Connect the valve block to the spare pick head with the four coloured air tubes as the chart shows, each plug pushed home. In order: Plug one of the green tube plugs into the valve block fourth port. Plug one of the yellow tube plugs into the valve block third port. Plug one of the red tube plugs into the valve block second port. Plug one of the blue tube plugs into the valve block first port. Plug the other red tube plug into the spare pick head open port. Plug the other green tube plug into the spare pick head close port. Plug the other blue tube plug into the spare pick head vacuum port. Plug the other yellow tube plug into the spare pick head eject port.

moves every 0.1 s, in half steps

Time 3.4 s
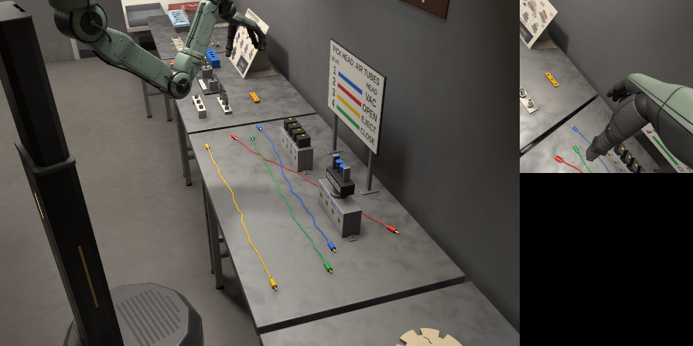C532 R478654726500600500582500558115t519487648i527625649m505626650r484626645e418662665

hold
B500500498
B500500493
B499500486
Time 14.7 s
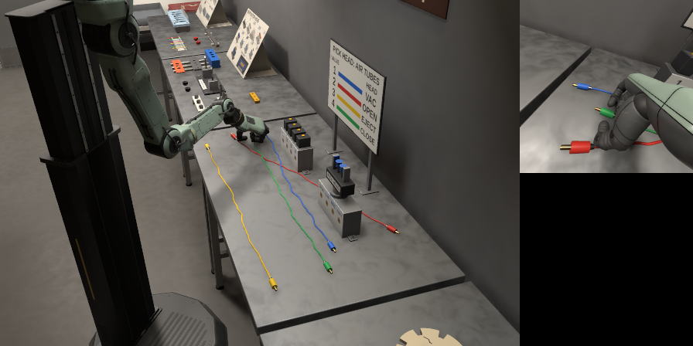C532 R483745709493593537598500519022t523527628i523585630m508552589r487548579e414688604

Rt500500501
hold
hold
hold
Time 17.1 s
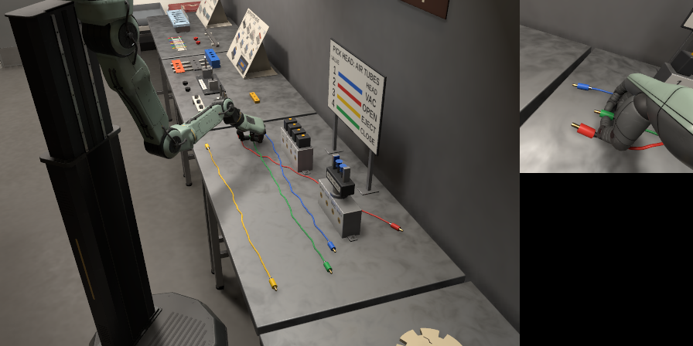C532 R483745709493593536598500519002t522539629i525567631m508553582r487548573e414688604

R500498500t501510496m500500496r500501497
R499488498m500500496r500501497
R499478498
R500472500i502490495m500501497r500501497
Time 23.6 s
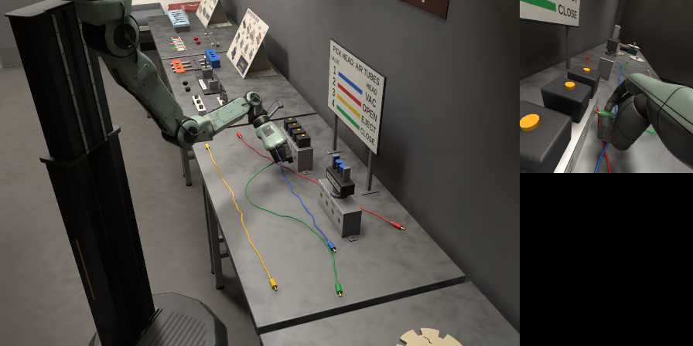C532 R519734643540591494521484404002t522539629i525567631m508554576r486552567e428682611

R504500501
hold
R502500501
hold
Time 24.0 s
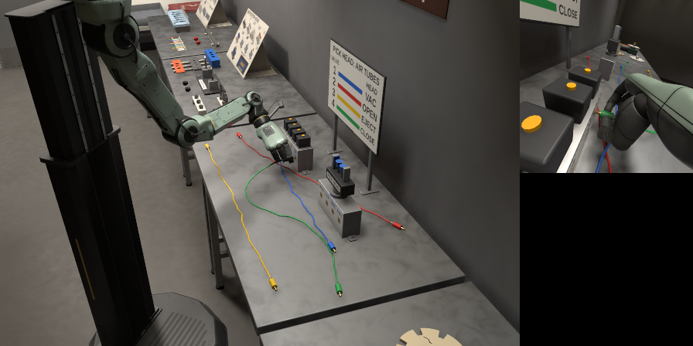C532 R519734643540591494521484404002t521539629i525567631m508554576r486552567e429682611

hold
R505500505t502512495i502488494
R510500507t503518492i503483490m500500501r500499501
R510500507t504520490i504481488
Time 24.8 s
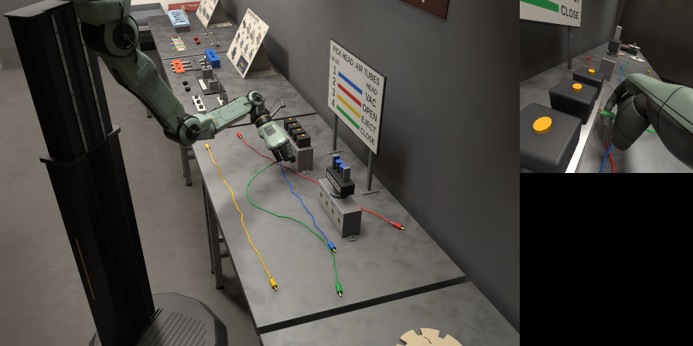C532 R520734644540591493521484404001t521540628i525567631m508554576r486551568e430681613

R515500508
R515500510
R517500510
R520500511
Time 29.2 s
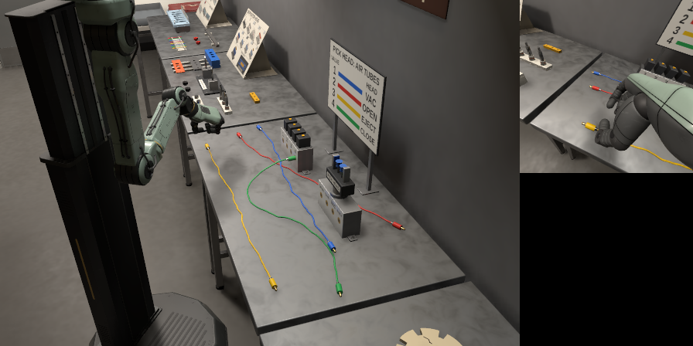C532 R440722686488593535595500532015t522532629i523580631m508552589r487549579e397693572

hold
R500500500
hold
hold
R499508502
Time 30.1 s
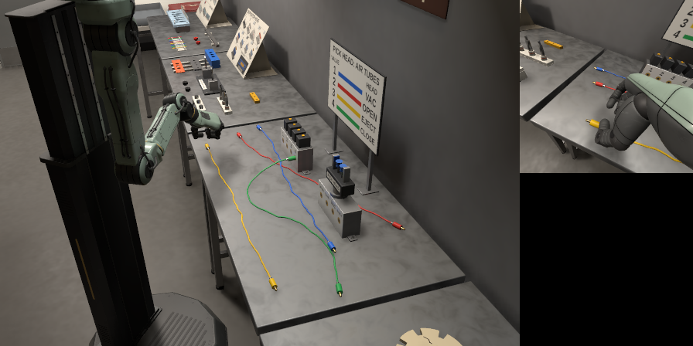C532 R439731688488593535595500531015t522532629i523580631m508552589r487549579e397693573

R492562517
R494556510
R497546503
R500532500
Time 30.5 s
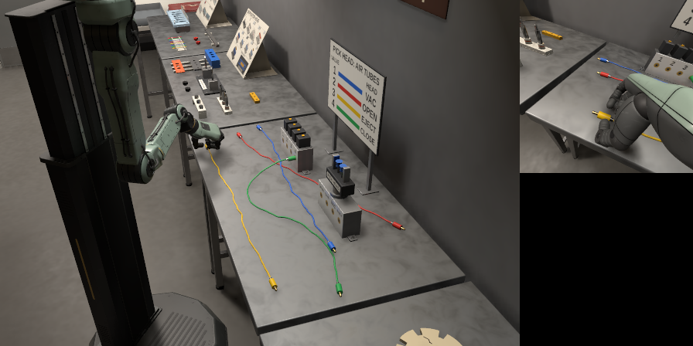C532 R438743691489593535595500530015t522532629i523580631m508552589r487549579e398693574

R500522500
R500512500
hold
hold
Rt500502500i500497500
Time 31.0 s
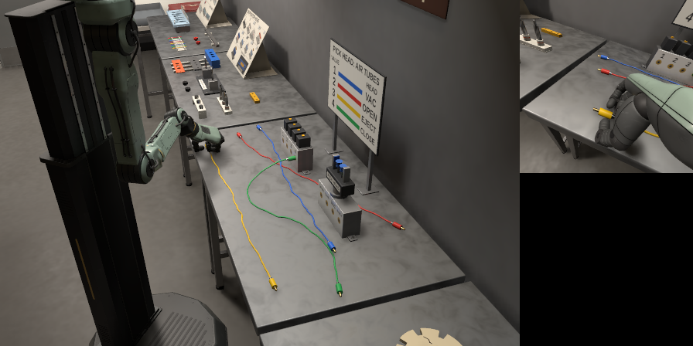C532 R438745691489593536595500530015t522532628i523580630m508552589r487549579e398693574

Rt500504500i500495500
hold
Rt500503501i501496501
Rt499502501i500496501
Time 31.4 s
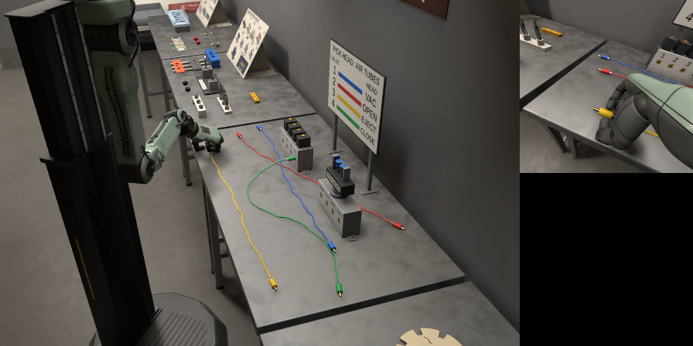C532 R438745691489593536595500530009t523535628i524575630m508552589r487549579e398693574

Rt499502501i500496501
Rt499503500i500495500
Rt500503500i501495500
Rt500503500i501495500
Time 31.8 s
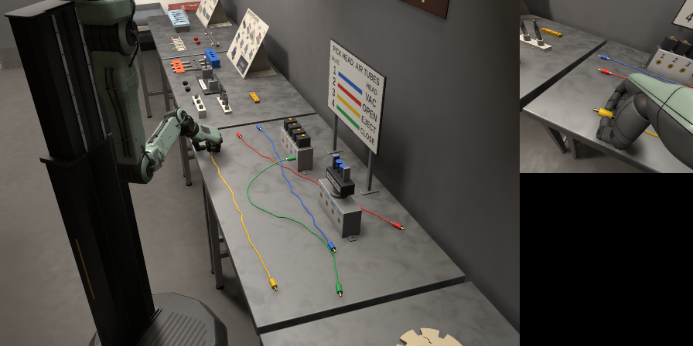C532 R438745691489593536595500530004t523538628i524570631m508552589r487549579e398693574

Rt499500500i500498499
Rt500503498i501496497m500500497r500500497
Rt500507496i501493495m500500496
R499498498r500500496
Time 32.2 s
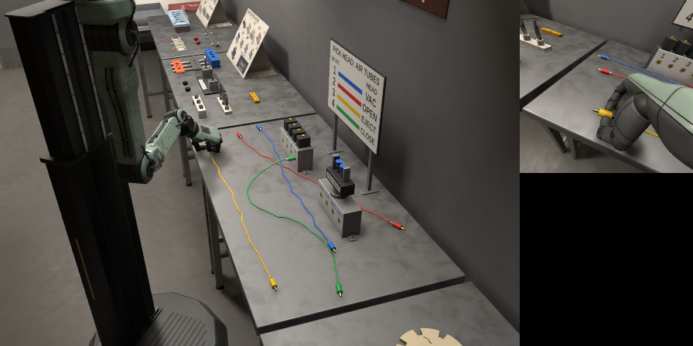C532 R438746691489593536595500530003t523539627i525569630m508552587r487549577e398693574

R501484498t500508498i501492497m500500496r500500497
R500472500t501506499i501493498m500500496r500500497
R500470500t501504500i501496499m500500496r500500497
R500478500t501503499i501497498m500500496r500501497
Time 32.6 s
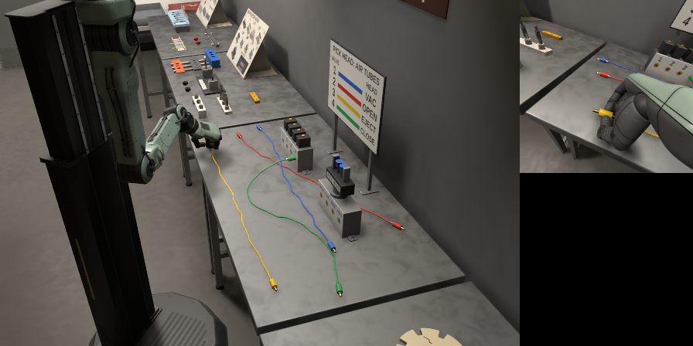C532 R438741691489593536595500530002t522539628i524568631m508553582r487549573e397693574

R500490500m500500496r500501497
Rr500501497
Rm500501498r500501498
hold
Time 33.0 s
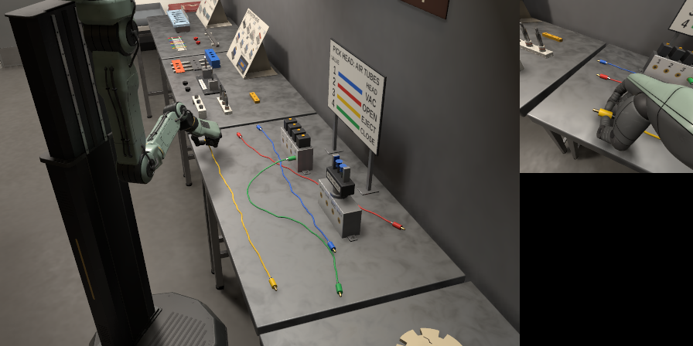C532 R438740691489593536595500530003t523539628i525569630m508553577r487550569e398693574

hold
hold
R504490499500504500500
R509482495500508500500
R516476491499516498500
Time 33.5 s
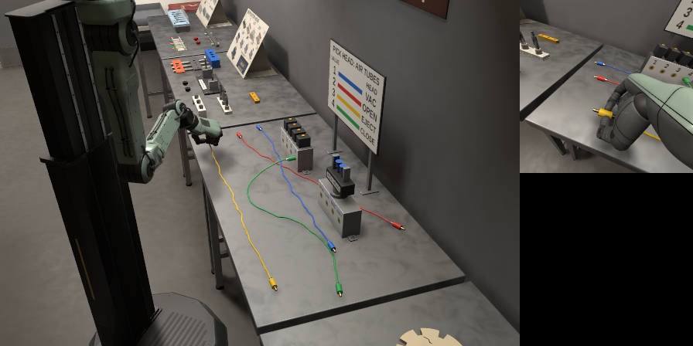C532 R440737690491593536597500525003t523539628i525569630m508554577r487550569e398693574

R525474485499524496500
R536472479497530497500r500501499
R543472477497534497500t501505498i501495498m500500499
R549472476497536497500t501506498i501494498
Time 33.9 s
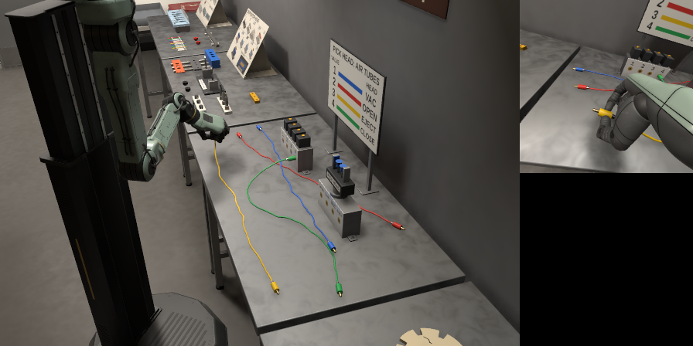C532 R449731686501593536600498502003t523539628i525569631m508554577r487551568e398693577

R551474473497538497500t501507497i501494497
R553476473497538497500i501493496r500500499
R554478470496538495500t501508497i501492496
R554478470495538495500
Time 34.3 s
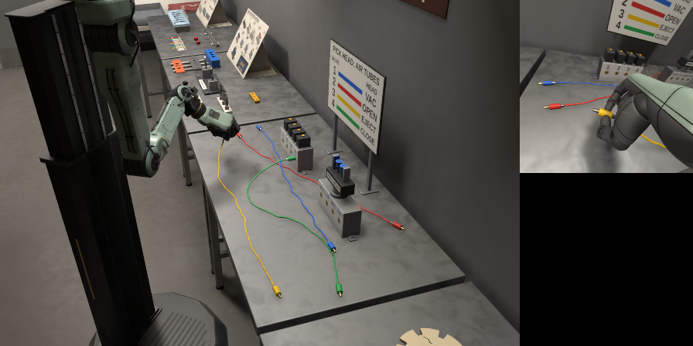C532 R461725679514594532596495473002t523539628i525568630m508554576r487551567e400693583

R554482470495536497500t501509497i501491496
R554486472497536497500
R554492470496538495500
R551496469496538495500
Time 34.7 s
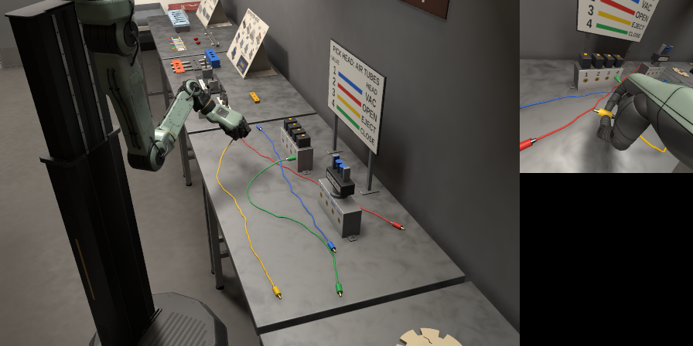C532 R473723672524594525585492447002t523539628i524568631m508554576r487551567e403692590

R551500469497536497500
R551506467495536497500
R553510466495538495500
R551516467496538495500
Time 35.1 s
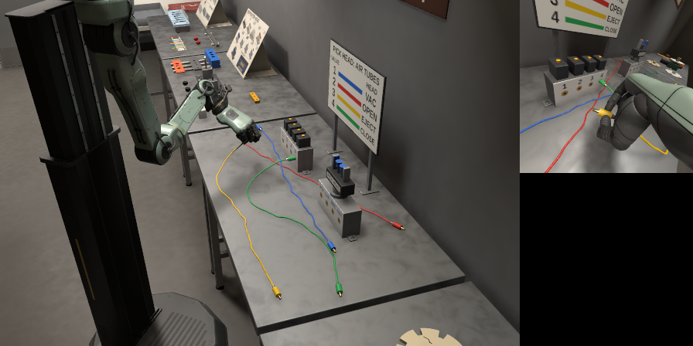C532 R485724664533593515566489426002t523539628i524568631m508554576r487551567e408691598

R549518467497536497500
R549520467497536497500
R550520469497536497500
R550522471497536497500
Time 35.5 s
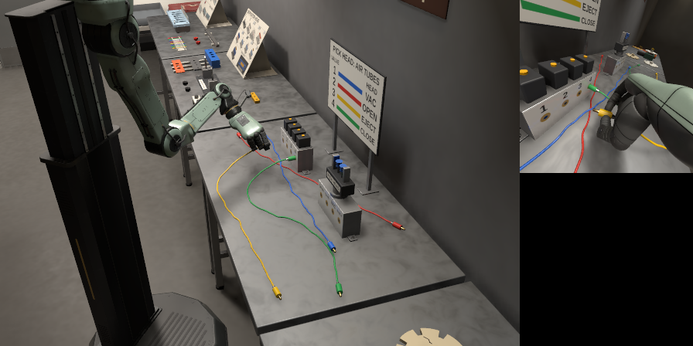C532 R497729657537593503543486411002t523539628i524568631m508554576r487551567e414688605

R549522476497536497500
R551522483497530497500
R552520492498524499500
R543514498499514498500
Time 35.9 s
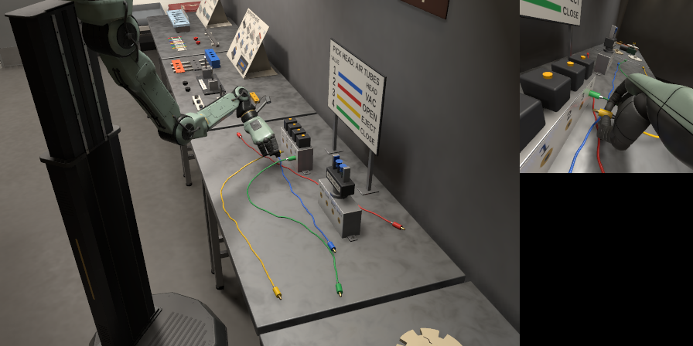C532 R508734653539592493522484404002t523539628i524568631m508554576r487551567e425682615

R530508504
R514504504
Rt501508497i501493496m500501499
Rt501505498i501495497
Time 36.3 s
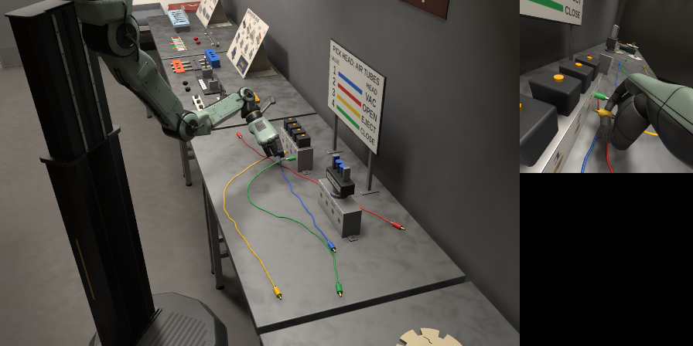C532 R511735654539592493522484404003t523539628i524568631m508554576r487551567e428680617

Rt501504499i501496498
Rm500500501
Rr500500501
Rm500499501
hold
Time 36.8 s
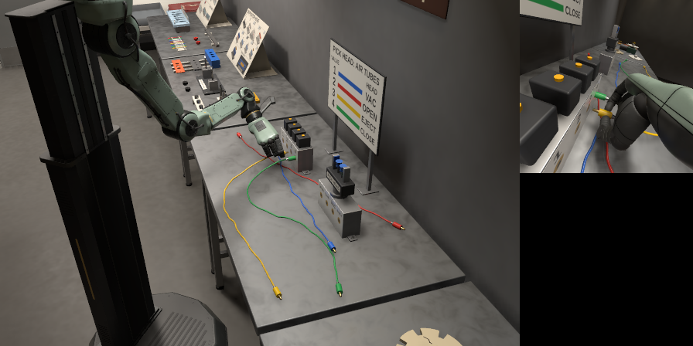C532 R511735654539592493522484404003t523539629i525569631m508554577r487551568e428680617

hold
R504500501
R509498502
R509498502
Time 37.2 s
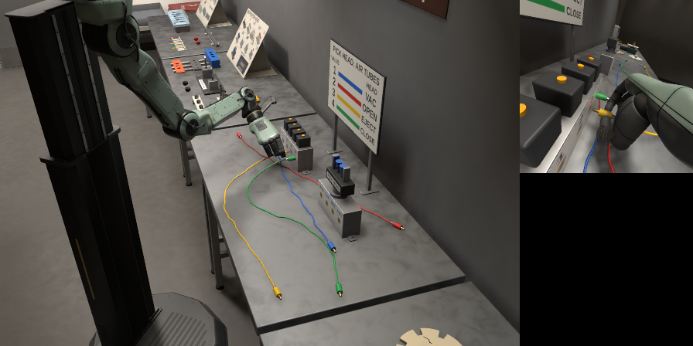C532 R512735654539592493522484404003t523539629i525569631m508554577r487551568e428680618

R507500502
R506500500
R506500500
R506500500
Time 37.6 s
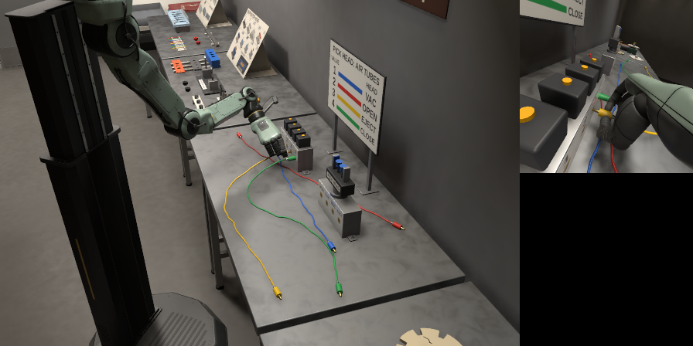C532 R514735655539592493522484404003t523539629i525569631m508554577r487551568e429679618

R506500500
R504498501
R505498503
hold
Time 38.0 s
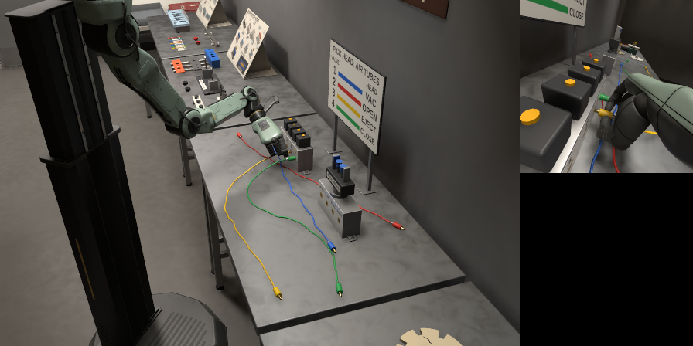C532 R515735655539592493522484404003t523539629i525569631m508554577r487551568e430678619

Rt502506498i501495498
Rt502506497i501494497
Rt502507497i501493497r500500499
Rt502510496i501491495
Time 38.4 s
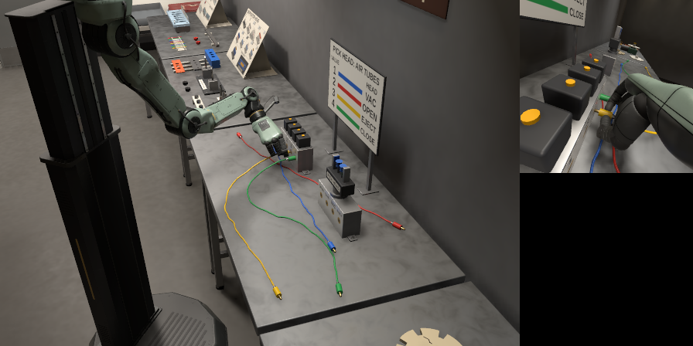C532 R515735655539592493522484404002t523539628i524569631m508554577r487551568e430678619

R505500503t503515493i503485492m500500501r500500501
R509500504t503519490i504482489r500500501
R512498505i503481488m500500499
R510498507t502519491i501480488r500500499
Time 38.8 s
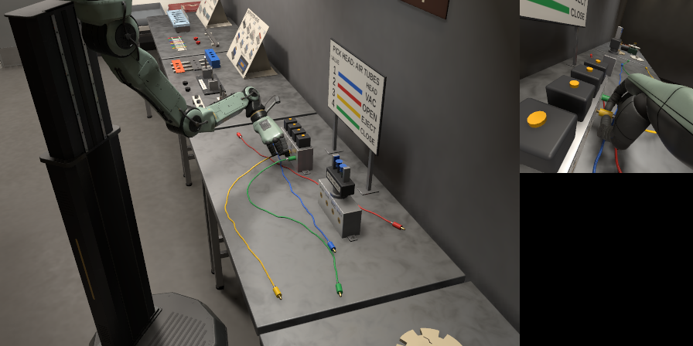C532 R516735655539592493522484404001t522541628i524568631m508554577r487551568e431678620

R508498506t504519491i504481489
R510498506
R512500505
R514500506
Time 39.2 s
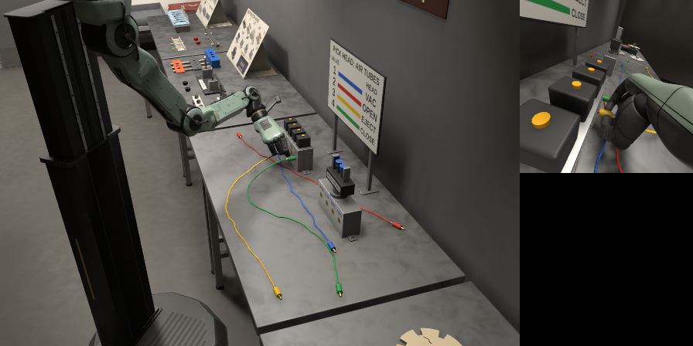C532 R516735656539592493522483404001t522541628i524568631m508553576r487551568e432677621

R516500506
R517500508
R519500507
R516500506
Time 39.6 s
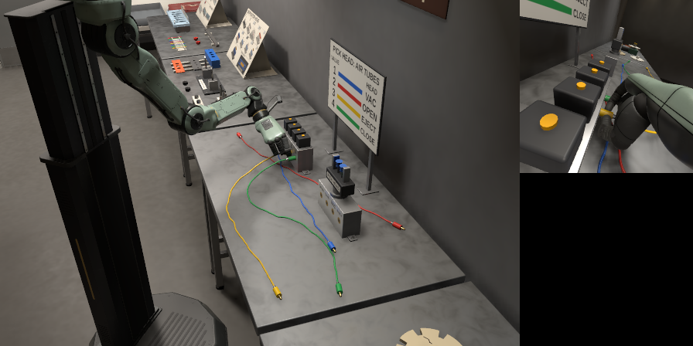C532 R518735656539592493522483404001t522541628i524568631m508553576r487551568e433676621

Rt503519490i504480488m500501500
hold
hold
R505500503t502510496i502489495
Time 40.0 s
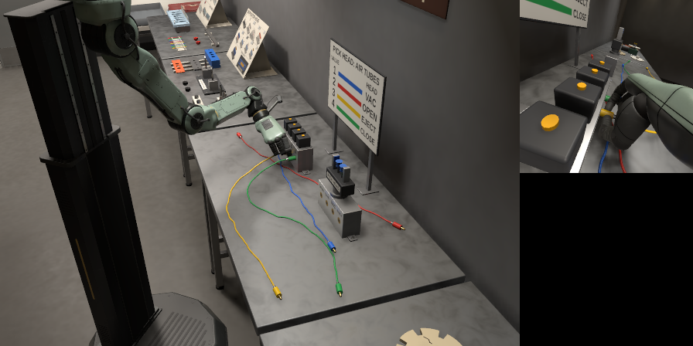C532 R518735656540592493521483404001t521541628i525568631m508554576r487551568e433676622

R498500499t501500500i500499500m500499500
R498500499t500499500i499500500
Ri499501500
Rt500500499i500501499
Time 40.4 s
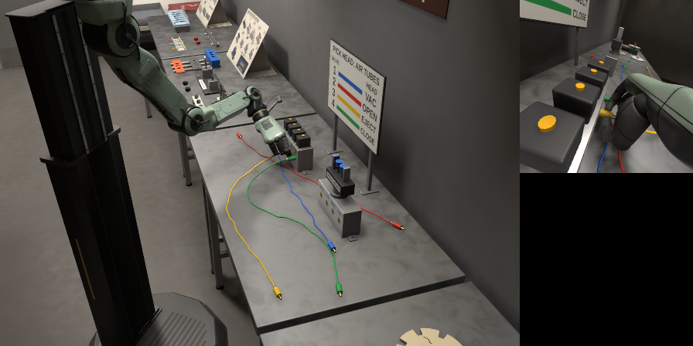C532 R517734656539592493522484404004t521539628i524570632m508553576r487551568e432677621

R498500499t500500499
R493490498t501495501i500505499m500500501r500500501
R487476498t501492500i499511499m500499506r500498506
R476456496501494502500t501491501m500498509r500499506
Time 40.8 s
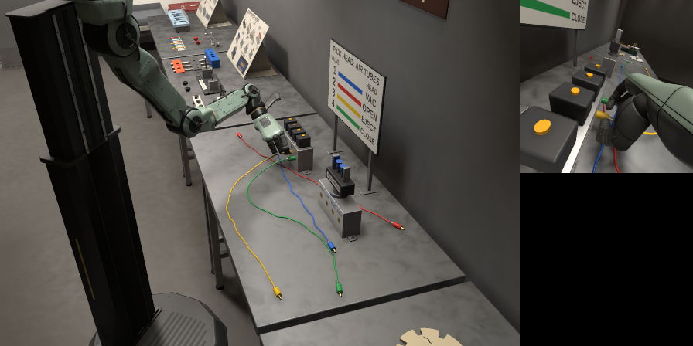C532 R515731655539592494523484404014t522532628i524578630m508552580r487550571e431678620

R468444499501488502500t500496500i499505500m500499509r500499507
R469454507501478502500t500501500m500500507r500499506
R473474514501468502500t500503500r500499505
R474488520501464502500m500501503r500499503
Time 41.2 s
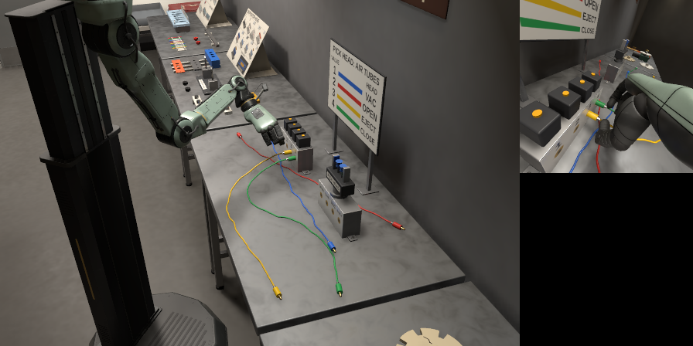C532 R508722658538593502541485410015t522532629i523581630m508552588r487549579e423683613

R474494526501462504500
R473494529503462503500
R471494531503462503500
R469496532503462503500
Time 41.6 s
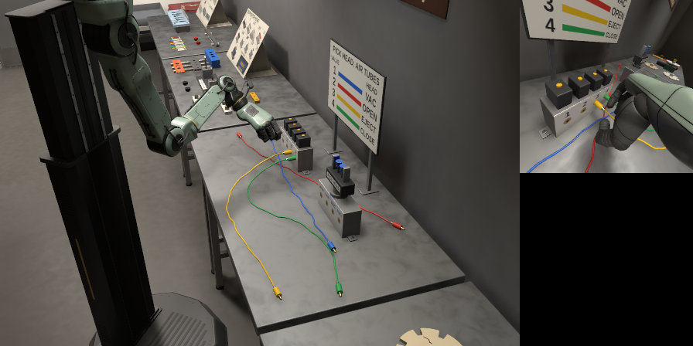C532 R502721665532594514566488426015t522532629i523581630m508553590r487548579e416687606

R470496533503464503500
R471496535502464501500
R471498535503462503500
R471498535503462503500
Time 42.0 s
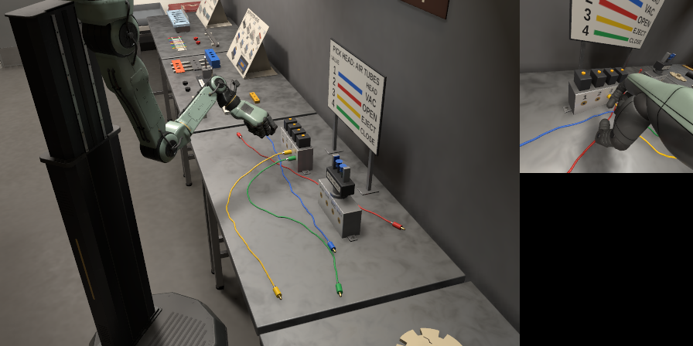C532 R495720673525594523585491448015t522532629i523581630m508553590r487548579e412690600

R471496535503462503500
R469496536503464503500
R469498538503464503500
R471498537503462503500
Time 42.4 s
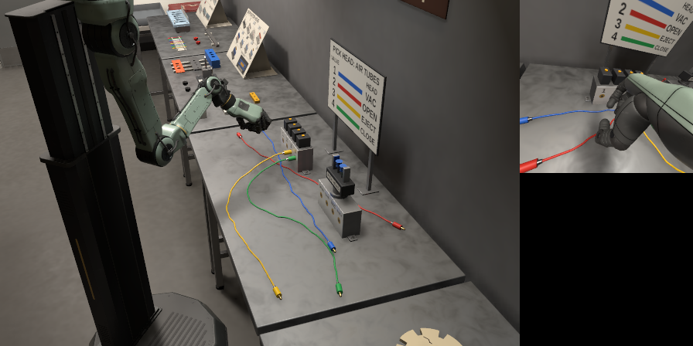C532 R487720682515594530596493474015t522532629i523581630m508553590r487548579e409691596

R471498537503462503500
R471498535503464503500
R471498535503464503500
R471498537502462506500
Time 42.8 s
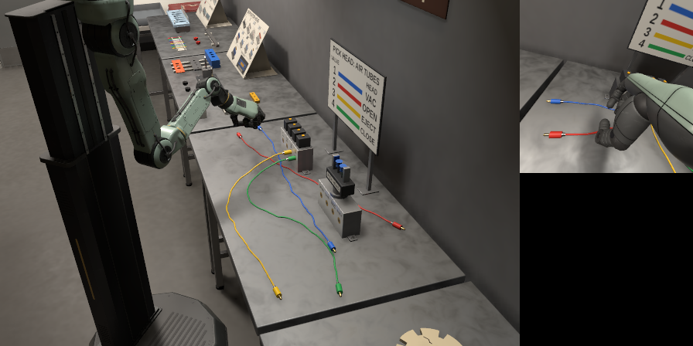C532 R480719691503594534600496502015t522532629i523581630m508553590r487548579e408691594

R473498537502462506500
R475500536503462503500
R476502534503464503500
R476502532503464503500
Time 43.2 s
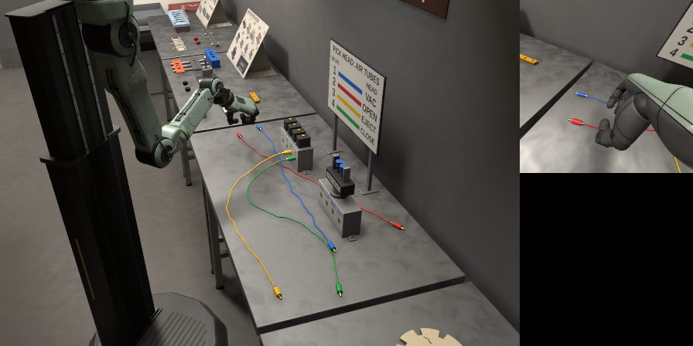C532 R474719699491594534595498531015t522532629i523581630m508553590r487548579e409691595

R478504531504464505500
R483508528504466505500
R486508523503472503500
R488512518501482502500
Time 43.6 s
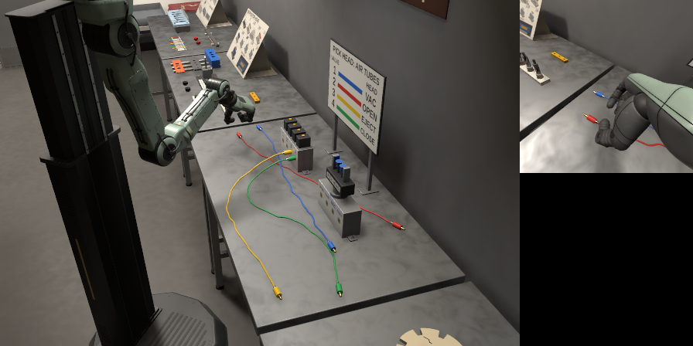C532 R469721704481593532585500552015t522532629i523581630m508553590r487548579e411691596

R491514513501490502500
R495510505
hold
hold
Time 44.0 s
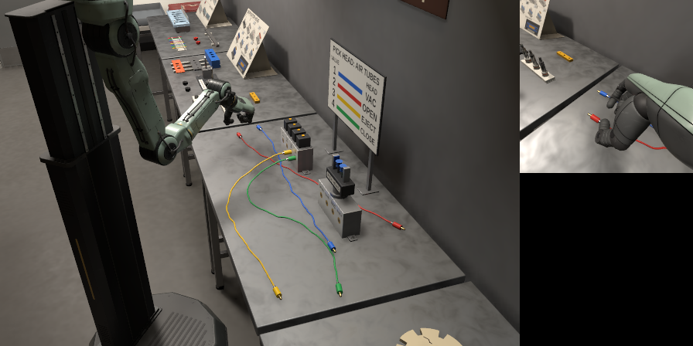C532 R468723706479593531584500555015t522532629i523581630m508553590r487548579e412690597

R501510504500502500500
R501520510500506500500
R501534516500512500500
R502548522499518498500
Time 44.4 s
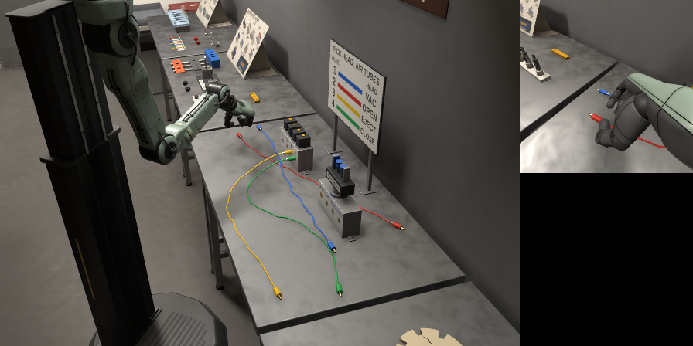C532 R469729708481593532587501549015t522532629i523581630m508553590r487548579e411690598

R503560526499520498500
R503562526502520499500
R501556518502514499500
R500546508
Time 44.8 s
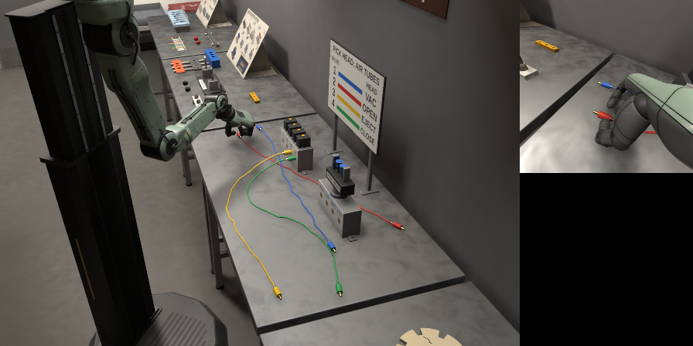C532 R469742713485593534592500539015t522532629i523581630m508553590r487548579e411689602

R501534502
R500524500500502500500
R500512500
hold
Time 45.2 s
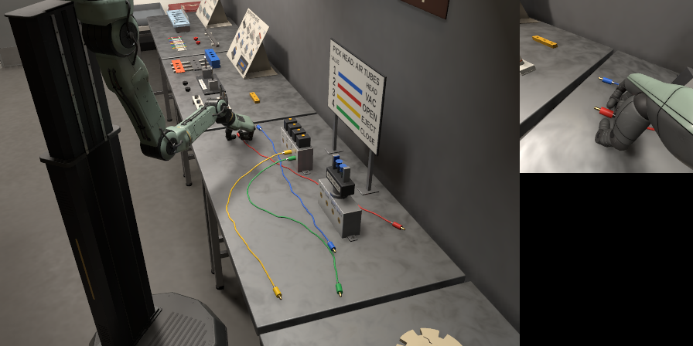C532 R470745714485593535593500538015t522532628i523580630m508553590r487548579e412689602

hold
Rt500502500i500497500
Rt500504500i500496500
Ri500496500
Ri501496501
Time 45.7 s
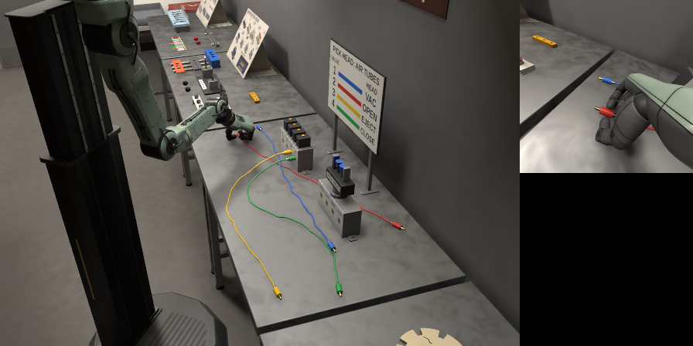C532 R469745714485593535593500538010t523535628i523577630m508553590r487548579e412689602

Rt500502501i501496501
Rt500502501i501495501
Rt499503500i500495500
R499506498i500495500
